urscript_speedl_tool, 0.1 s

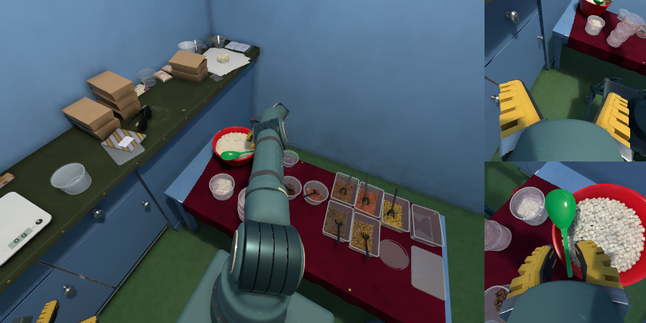R 46 744 720, -62 76 -21, -33 -1 95, 32. L -426 669 42, 22 59 78, 96 -2 -26, 87. Camera 916, 0 78 63, 100 0 0

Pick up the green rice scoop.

speedl(in_tool([-0.012, -0.007, 0.059, -0.03, -0.01, -0.03]), a=5) # right
rq_move(171) # right
speedl(in_tool([0.000, 0.000, 0.000, 0.00, 0.00, 0.00]), a=5) # left
rq_move(1) # left
